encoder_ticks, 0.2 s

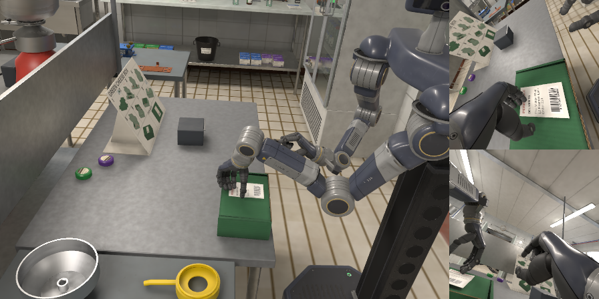R joints -54 -37 1 106 57 68 -45, 369 -124 162, 96 8 -28, 29 -15 94, 12, tips 15 28 125, 15 66 126, 7 44 74, -10 40 66, -22 39 60. L joints -21 38 9 77 16 -99 -49, 513 23 98, -9 17 -98, -39 90 19, 49, tips 15 -16 124, 20 -80 125, 4 -79 125, -13 -79 121, -28 -80 109. Torso joints 609. Base. Camera 628 972 840, -6 -85 -53, -100 3 6
1432,1632,2057,3249,2694,2819,1532,12,15,28,125,15,66,126,7,44,74,-10,40,66,-22,39,60,1809,2483,2152,2920,2225,927,1493,49,15,-16,124,20,-80,125,4,-79,125,-13,-79,121,-28,-80,109,609,0,0,2048

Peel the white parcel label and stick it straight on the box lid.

1421,1529,2112,3300,2693,2817,1603,12,15,28,125,14,66,126,7,44,74,-10,40,66,-21,39,60,1799,2448,2150,2965,2224,907,1505,52,15,-15,124,21,-83,125,4,-81,126,-13,-79,121,-28,-80,109,608,0,0,2048
